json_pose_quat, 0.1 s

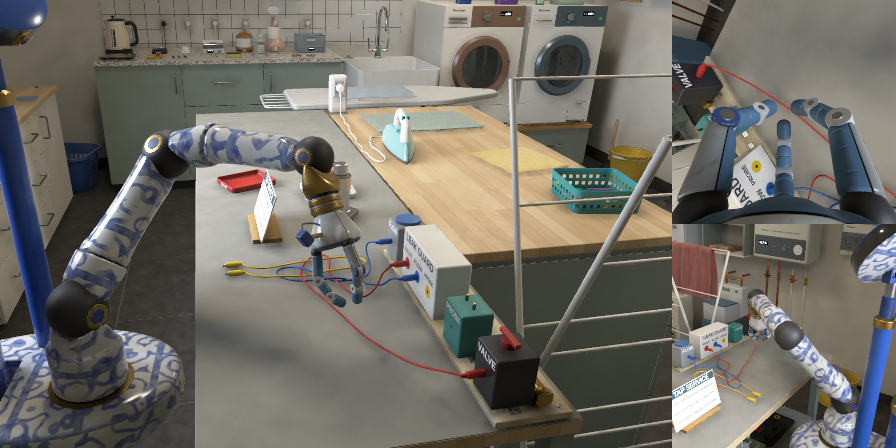R 553 -135 104, 21 -48 -85, -32 79 -52, 19, tips 0 -18 146, 15 9 147, -15 9 147. Base. Camera 390 -1007 634, 14 90 -41, 99 -15 2
{"arm": {"position": [0.553, -0.135, 0.104], "rotation": [0.058, -0.188, 0.945, -0.263], "gripper": 0.019, "thumb": [0.000, -0.018, 0.146], "index": [0.015, 0.009, 0.147], "middle": [-0.015, 0.009, 0.147]}, "base": [0.000, 0.000, 0.000]}

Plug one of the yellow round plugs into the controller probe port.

{"arm": {"position": [0.536, -0.100, 0.101], "rotation": [0.024, -0.085, 0.963, -0.255], "gripper": 0.020, "thumb": [0.000, -0.017, 0.146], "index": [0.016, 0.009, 0.147], "middle": [-0.016, 0.009, 0.146]}}
